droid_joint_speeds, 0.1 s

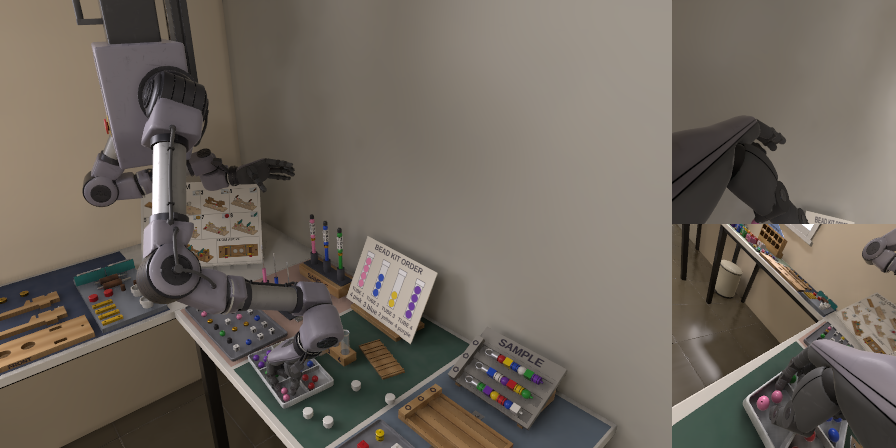R joints -25 37 94 68 -88 -125, 151 -408 781, 0 0 -100, -51 86 0, 9, tips 15 29 124, 22 64 125, 5 43 74, -11 40 66, -27 38 59. L joints -37 6 140 77 -29 -4, 344 108 1104, 40 -89 -22, -88 -30 -37, 96, tips 15 12 123, 26 -105 124, 5 -106 125, -16 -106 121, -40 -102 103. Torso joints 585. Base. Camera -98 -1221 1560, 39 82 -41, 90 -44 -3

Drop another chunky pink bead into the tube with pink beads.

[0.00, 0.00, 0.00, 0.00, 0.00, 0.00, 0.95, 0.000, 0.025, 0.000, 0.000, -0.020, 0.000, 0.000, 0.000, 0.000, 0.000, 0.000, 0.000, 0.000, 0.000, 0.000, 0.00, 0.00, 0.00, 0.00, 0.00, 0.00, 0.00, 0.000, 0.000, 0.000, 0.000, 0.000, 0.000, 0.000, 0.000, 0.000, 0.000, 0.000, 0.000, 0.000, 0.000, 0.000, 0.000, 0.000, 0.000, 0.00]
